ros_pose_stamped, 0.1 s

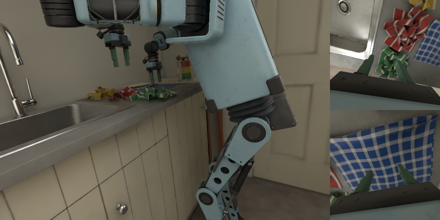R 456 -159 955, -1 0 -100, -1 -100 0, 70. L 405 175 1083, 1 0 -100, -2 -100 0, 60. Base. Camera -163 771 1064, 51 -82 -26, -86 -50 -12
right_pose: {position: {x: 0.4557, y: -0.1594, z: 0.9552}, orientation: {x: 1.000, y: -0.006, z: -0.003, w: 0.002}}
right_gripper: {position: 0.0702}
left_pose: {position: {x: 0.4051, y: 0.1753, z: 1.0827}, orientation: {x: -1.000, y: 0.011, z: -0.005, w: 0.001}}
left_gripper: {position: 0.0604}
base: {forward: 0.0000, left: 0.0000, turn_left: 0.000}

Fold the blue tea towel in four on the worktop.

right_pose: {position: {x: 0.4557, y: -0.1594, z: 0.9512}, orientation: {x: 1.000, y: -0.006, z: -0.003, w: 0.002}}
left_pose: {position: {x: 0.4051, y: 0.1752, z: 1.0827}, orientation: {x: -1.000, y: 0.011, z: -0.004, w: 0.001}}
base: {forward: 0.0001, left: 0.0000, turn_left: 0.000}
